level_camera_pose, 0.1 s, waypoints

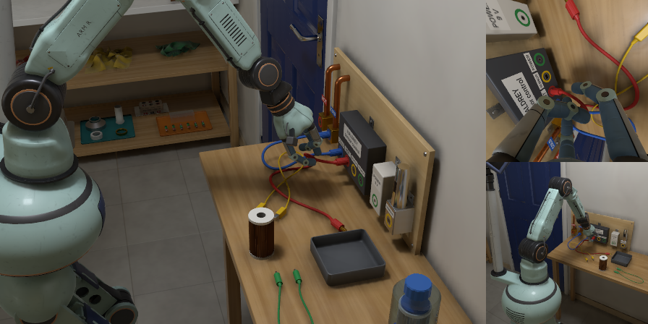R 149 804 1294, 52 86 2, -71 41 58, 24, tips 0 26 111, 15 8 147, -15 8 146. Base. Camera 920, -2 53 85, 100 3 0
R537701573552586502429541558024t500500500i500500500m500500500 B500500500

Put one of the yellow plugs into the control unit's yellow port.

R534701570538591487445534577024t500499500
